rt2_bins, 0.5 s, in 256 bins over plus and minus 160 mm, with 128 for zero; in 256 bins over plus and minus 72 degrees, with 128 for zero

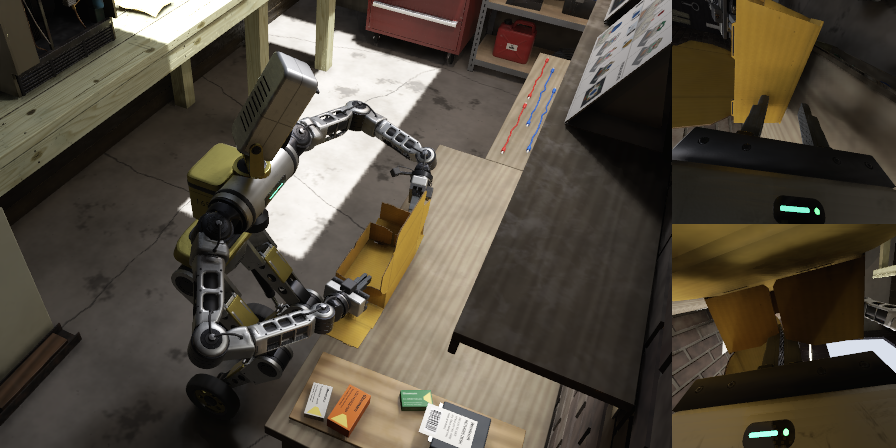R 415 -56 64, 19 96 -19, -98 19 -1, 3. L 442 237 53, 12 -89 -44, -6 44 -90, 42. Base. Camera 738 -1130 1347, -26 67 -70, 91 41 5

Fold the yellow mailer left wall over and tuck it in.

0 128 128 128 128 128 128 239 128 92 144 125 127 125 157 128 128 128
